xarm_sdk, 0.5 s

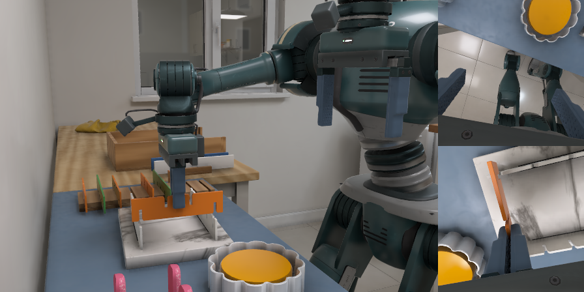R 464 -55 100, 0 0 -100, -20 -98 0, 3. L 299 182 253, 0 0 -100, 0 -100 0, 110. Base. Camera 721 576 324, -46 -87 -19, -88 47 0
right.set_servo_cartesian([463.8, -55.3, 99.7, -180.0, 0.2, -11.4])
right.set_gripper_position(21)
left.set_servo_cartesian([298.6, 182.4, 253.4, 180.0, 0.0, 0.0])
left.set_gripper_position(850)
base.move(0.0, 0.0, 0.0)

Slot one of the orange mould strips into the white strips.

right.set_servo_cartesian([464.5, -55.7, 73.8, -180.0, 0.1, -11.5])
right.set_gripper_position(1)
left.set_servo_cartesian([298.9, 182.6, 253.3, 180.0, 0.0, 0.0])
base.move(-0.2, -0.1, 0.0)
